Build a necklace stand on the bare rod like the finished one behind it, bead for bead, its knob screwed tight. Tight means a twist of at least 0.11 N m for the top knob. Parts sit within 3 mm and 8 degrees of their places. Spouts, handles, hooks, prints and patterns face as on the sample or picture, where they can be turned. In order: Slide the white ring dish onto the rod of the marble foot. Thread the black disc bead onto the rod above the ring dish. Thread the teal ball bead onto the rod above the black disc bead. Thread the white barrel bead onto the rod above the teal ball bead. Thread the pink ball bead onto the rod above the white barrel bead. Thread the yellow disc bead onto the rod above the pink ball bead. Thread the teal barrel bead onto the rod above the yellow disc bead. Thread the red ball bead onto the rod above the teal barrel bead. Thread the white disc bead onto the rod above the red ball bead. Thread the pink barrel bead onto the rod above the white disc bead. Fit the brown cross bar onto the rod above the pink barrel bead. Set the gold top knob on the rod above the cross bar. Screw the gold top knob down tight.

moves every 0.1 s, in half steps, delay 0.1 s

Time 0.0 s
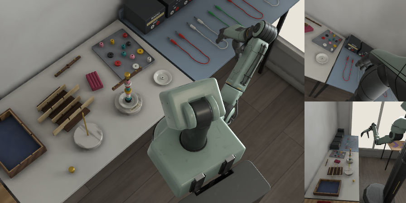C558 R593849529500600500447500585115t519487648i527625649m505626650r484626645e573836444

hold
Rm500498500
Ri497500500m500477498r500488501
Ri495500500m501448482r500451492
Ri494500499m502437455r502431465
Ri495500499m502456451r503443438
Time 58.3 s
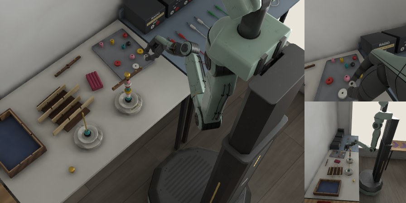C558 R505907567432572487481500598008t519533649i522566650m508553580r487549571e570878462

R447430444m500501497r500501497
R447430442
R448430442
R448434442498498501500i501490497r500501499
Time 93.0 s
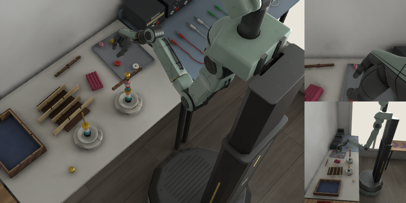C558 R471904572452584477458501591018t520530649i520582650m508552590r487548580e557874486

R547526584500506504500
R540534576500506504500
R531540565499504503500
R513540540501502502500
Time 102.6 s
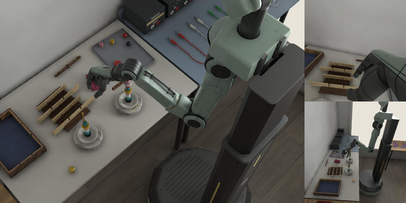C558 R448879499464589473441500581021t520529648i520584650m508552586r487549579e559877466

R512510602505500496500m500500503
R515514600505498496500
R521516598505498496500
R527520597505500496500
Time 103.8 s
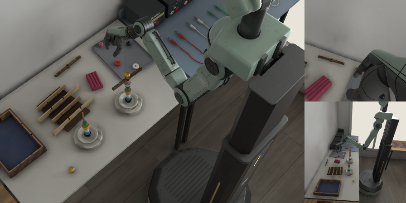C558 R465894565475594479436500577021t520528648i520584650m508552589r487549580e550872490

R527528593506498493500
R525528594507498495500
R525526594507498495500
R528526595506500493500
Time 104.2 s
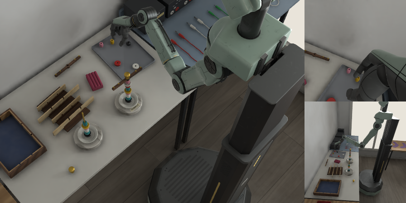C558 R471900586479596482434500575021t520528648i520584650m508552589r487549580e547867502

R530530594506500493500
R526534591508500494500
R522540582507500495500
R519546568507498495500
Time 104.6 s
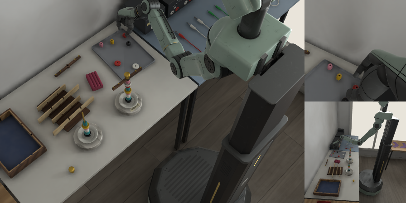C558 R477908607484598485434500575021t520528648i520584650m508552589r487549580e545859516

R510546544
R502538519
R499522503
hold
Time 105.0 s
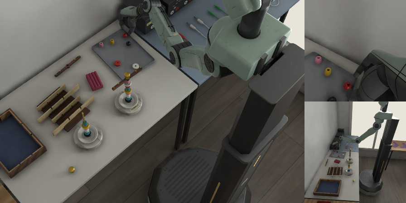C558 R479917616485598487433500574021t520528648i520584650m508552589r487549580e544852525

hold
hold
R495516498
R491532495499502498500
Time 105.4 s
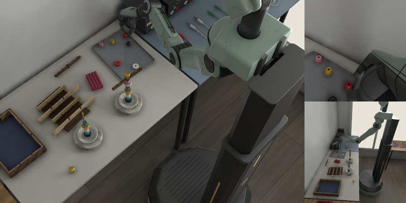C558 R479917615485598487433500574021t520528648i520584650m508552589r487549580e544853524

R491536495
R494532496
R498518496
hold
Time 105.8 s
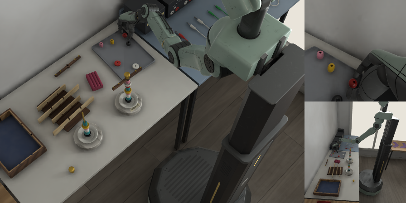C558 R477925614486598487434501575021t520528648i520584650m508552589r487549580e543852525

R500500500
hold
hold
Rt500501500i501497500
Rt500504500i501494500
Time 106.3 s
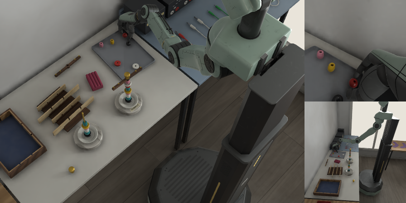C558 R477925614486598487434500575021t520528648i520584650m508552589r487549580e543852525

Ri501494500
Rt499504500i500494500
Rt499504500i500494500
Ri501494500
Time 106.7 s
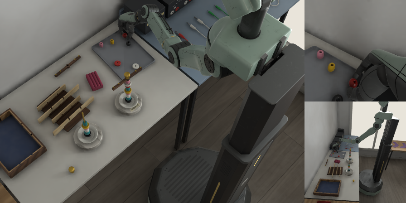C558 R477925614486598487434500575014t520532648i521578650m508552589r487549580e543852525

Rt501500500i500497499
Rt501504499i501495498m500500499r500500499
Rt501509498i501492497m500500496r500500496
Rt501511497i501491497
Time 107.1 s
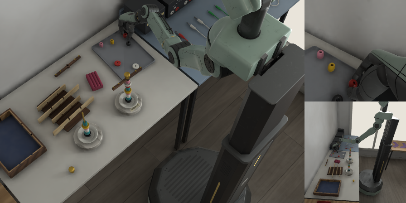C558 R477925614486598487434500575011t519533649i521574650m508553588r487549579e543852525

R499496498i501491498m500500496r500500496
R499480494t501511498m500500496r500500497
R496462486t501510498m500500496r500500497
R490452467500498500500m500500496r500501497
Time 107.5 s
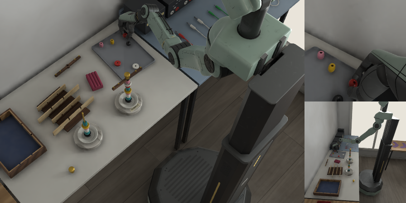C558 R477923614486598487434500575010t519534648i521574650m508553583r487549574e543853524

R486450447500496500500
R480456428500494500500m500500496r500501497
R475462413500492500500
R474466405500492500500t502510498m500501497r500501497
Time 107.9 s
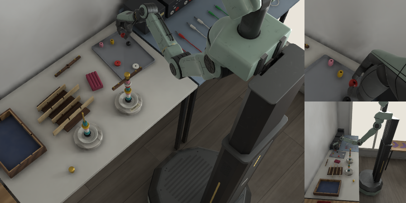C558 R475913603486598488432500573010t519534648i521574650m509553579r487550571e545860514

R473468403498492501500
R473468403498492501500
R474468405497492499500
R474466405497490499500
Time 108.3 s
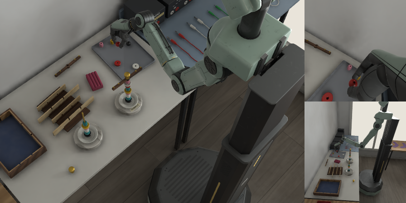C558 R469905581487598488428499569011t519534649i521574650m509554576r486551568e547868500

R472464405498490501500
R472464405498490501500
R474466405497490499500
R473466403497490499500
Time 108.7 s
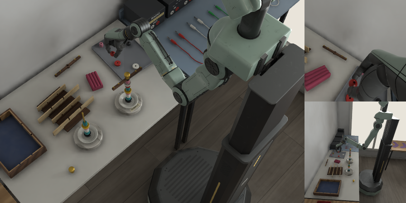C558 R464897560487598487424499564011t519534649i521574650m509554576r486551568e548872489

R471464404498490501500
R472464405498490501500
R472464405497488499500
R474466405497488499500
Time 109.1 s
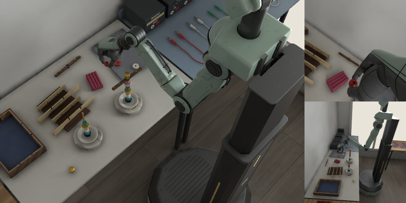C558 R459889539488598486419499559011t519534649i521574650m509554576r486551568e549874482

R474466405498490501500
R471466404498490501500
R472464405497490499500
R472464405497490499500
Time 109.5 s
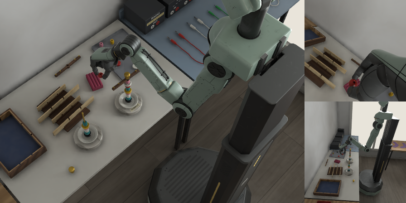C558 R453881517490598485415499553011t519534649i521574650m509554576r486551568e548874476

R472464405498490501500
R473462407498490501500
R475460406498492501500
R475460406498492501500
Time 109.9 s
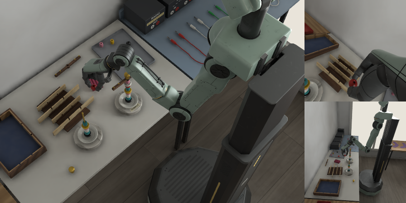C558 R448873496491598484411499546011t519534649i521574650m509554576r486551568e543874473

R475462406499492498500
R474468409499494498500
R476476415498494501500
R482492434498494501500
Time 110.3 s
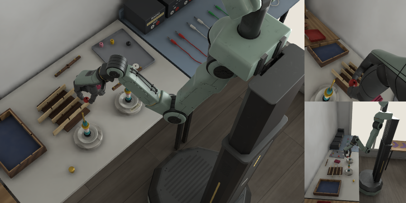C558 R443865475492598484409500542011t519534649i521574650m509554576r486551568e535872467

R489510459
R494516481498498501500
R498508494
hold
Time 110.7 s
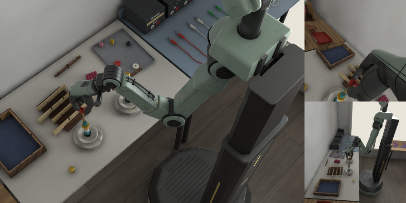C558 R440866465492598483408500539011t519534649i521574650m509554576r486551568e534871464

hold
R499504503
R497506503
R499508503
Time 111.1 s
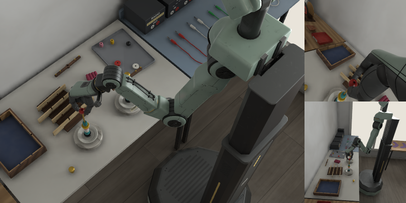C558 R440866465492598483408500539011t519534649i521574650m509554576r486551568e535871464

R498508501
R500510500
R502512499
R501520502494500502500
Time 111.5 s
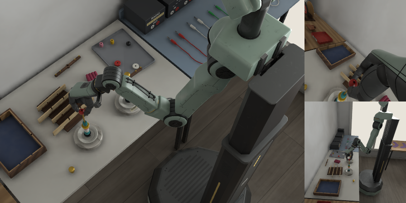C558 R439868465492598483408500539011t520534649i521574650m509554576r486551568e536872464

R500528504487500506500
R502536506478500510500
R502544506472500512500
R502548506469500514500
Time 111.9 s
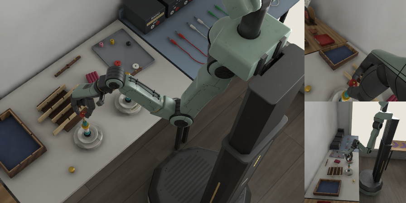C558 R439875465488595471408500539011t519534649i521574650m509554576r486551568e542874466

R502550506471500515500
R502548504482502510500
R500544500
R499528498500500500500
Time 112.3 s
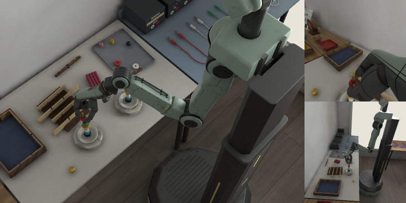C558 R440885466481587455408500539011t520534649i521574650m509554576r486551568e554876466

hold
hold
hold
Rt501508498i501494498r500501499
Rt500497501i499508502m500500502r500501500
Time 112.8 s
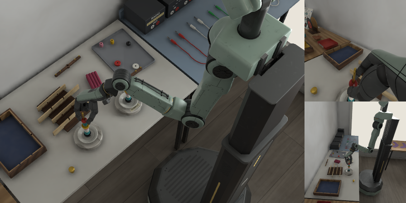C558 R440887466481587455408500539011t520534649i521574650m509554576r486551568e555877466

Rt500480503i499524503m500499506r500499503
Rt499462501i498543499m500497507r500497507
Rt500460498i499533498m499499506r500498507
Rt500474496i500523496m499501508r500499507
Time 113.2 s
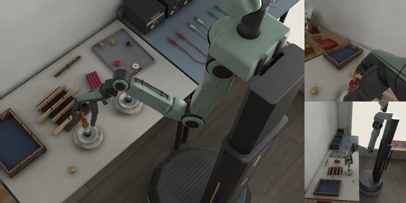C558 R439887465481587455408500539056t519506651i519609652m509552583r487549573e556877466

Rt501488497i501511497m500501506r500499506
hold
Rm500500501r500500502
R501500502t500499500
hold
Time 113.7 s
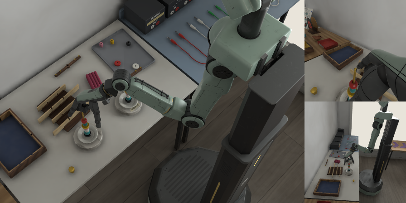C558 R439887465481587455408500539081t520487647i520622649m508553589r487548580e556877466

R500500500
hold
R501492506t500503501i500496501
R502480521500498500500t500507501i500493500
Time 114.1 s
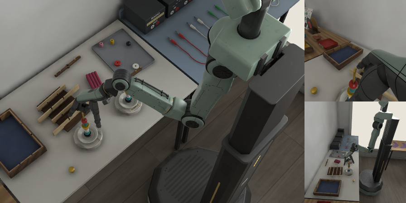C558 R440887466481587455408500539080t520487648i520620650m508553589r487548580e555877466

R504472544500494500500t500510501i500491500
R502474571500490500500t500510500i500492499
R501480589502486499500t499510500i499492500
R505488598501482497500t499510500i499492500
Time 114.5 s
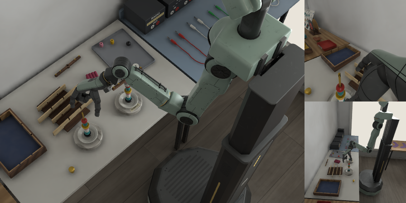C558 R440882477483587455406500534063t520499649i520609650m508553589r487548580e551876469

R515498600501482497500t500510500i500490495
R527510597500482500500t500509496i501490489
R537518591500484500500t501510489i502491484
R543524588502484499500t501510484i502492486
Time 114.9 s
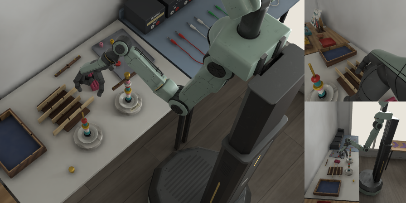C558 R444882499490588453402500520042t520512646i520595642m508553589r487548580e544873480

R547530584502484499500t501507487i501497492
R550534581500486500500t501505491i500497497
R551538578500486500500t500502498i500501500
R551538578502486499500t500503499i500498499m500500499r500500498
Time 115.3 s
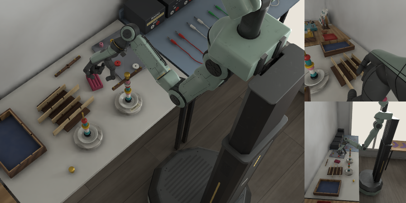C558 R455889518495588452400500509029t521522630i522589631m508553589r487548580e544871488

R553540577502486499500t501501499i500499500m500500501r500501500
R554540575502488499500t500500501m500500501r500500501
R553542573501488497500t500502500i500496499m500500498r500500499
R553542573501488497500t500501499i500499500m500500499r500499500
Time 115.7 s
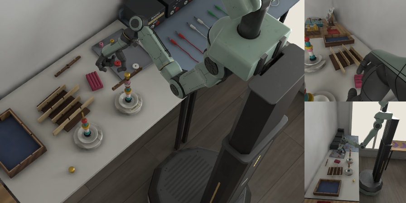C558 R467898535500588452400499498028t521523631i522588630m508553590r487549580e545868497

R556542574502488499500i500499500
R554542575502488499500i500502500m500500501r500500501
R554540575502488499500m500500501
R553538573502488499500i500501500
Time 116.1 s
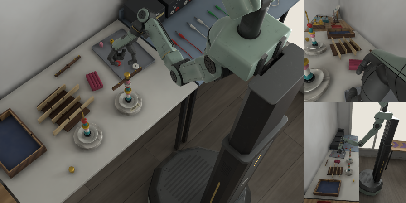C558 R479908552505588452401499489026t522525629i522587630m508553589r487548580e545863509

R548540566504490498500
R540542552504492498500
R535544539502492499500
R524542520
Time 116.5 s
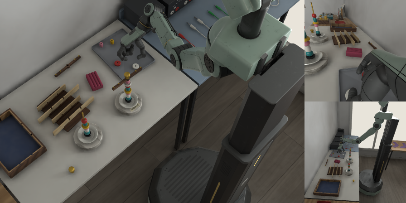C558 R489917566509588453402500481026t522525629i522587630m508552589r487548580e545854523

R513538505502498499500
R506524498
hold
hold
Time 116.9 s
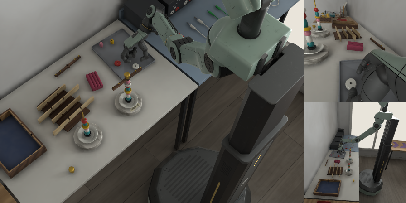C558 R492924567510588453402500479026t522525629i522587630m508552589r487548580e545849529

hold
R501514493502500499500
R503528486
R501532482
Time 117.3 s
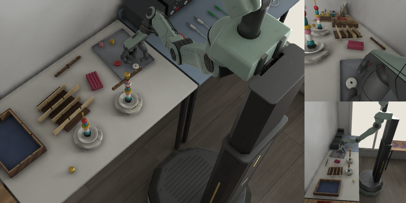C558 R492926566510588454402500479026t522525629i522587630m508552589r487548580e545850528

R502528484
R500516491
hold
R500502500
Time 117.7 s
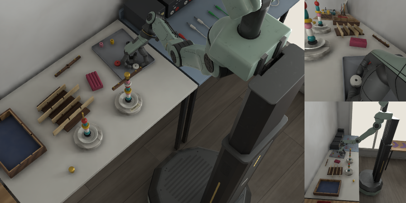C558 R493930564510588454402500479026t522525629i522587630m508552590r487548580e545852526

hold
Rt500502500i500499501
Rt500505500i500495501
Rt500505500i500495500
Rt500504500i500495500
Ri501495500
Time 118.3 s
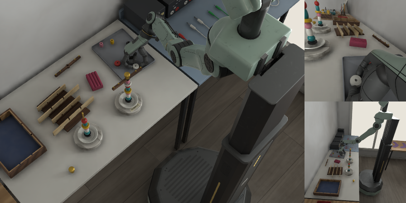C558 R493930564510589454402500479020t522529629i523583630m508552589r487548580e545852526

Rt500502500i501495500
Rt500502500i501495500
Rt500499499i500499499
Rt500502499i500498499m500500497r500500497
Rm500500496r500500496
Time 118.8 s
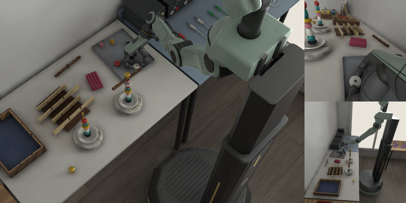C558 R493930564510588454402500480016t523530629i524578631m508552589r487548580e545852526

R500498500m500500496
R498480496m500500496r500500497
R494462492501502497500r500501497
R484454479500504496500m500500498
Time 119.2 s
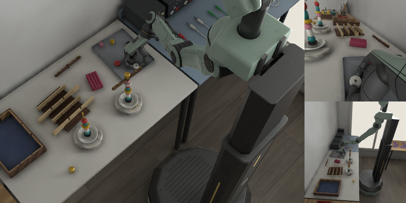C558 R492929564510588454402500480015t523531629i523579630m508553584r487548576e546853525

R477450467500506496500
R471450458498508496500i500497499m500500499
R461452445498510496500t500502499i501496499m500500498r500501499
R452452436498512494500t500503499r500501498
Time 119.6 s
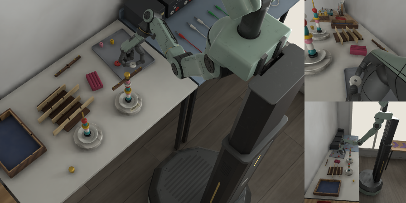C558 R488918557511589455401504484015t523531629i523579630m508553582r487549573e547860515

R449452428499514494500i501495499m500501497r500501497
R447450423499516494500
R447450423498516494500
R446448425498516494500m500500499r500500499
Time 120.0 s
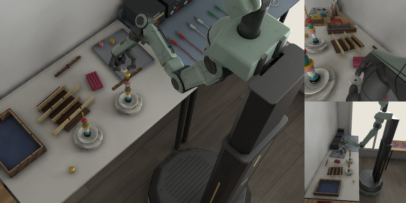C558 R477907542510588454400508495015t523532629i524578631m508554579r487551570e546867501

R445448428498516496500
R443450429499516498500
R441452430497516499500
R440452428498516501500
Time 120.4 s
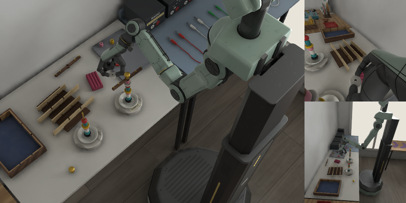C558 R465896525507588453401512507015t523532629i524578631m508554578r487551570e545870492

R442454427498516501500
R446456425498516501500
R449456422498516501500
R455458417498518501500
